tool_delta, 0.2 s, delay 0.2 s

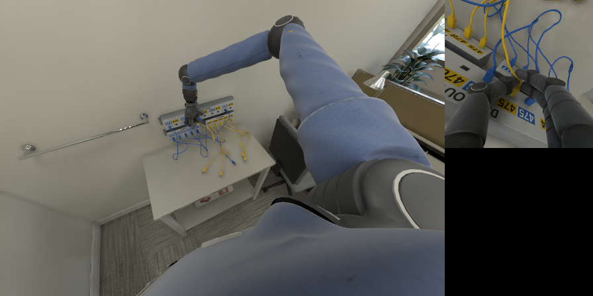R -197 682 767, -10 98 17, -54 10 -84, 0, tips 0 -9 174, 15 1 174, -15 13 178. Base. Head -27 51. Camera 920, 0 78 63, 100 0 0

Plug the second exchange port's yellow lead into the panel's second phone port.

R511508460501500501530t500483504i500525504m500511500 B500500500
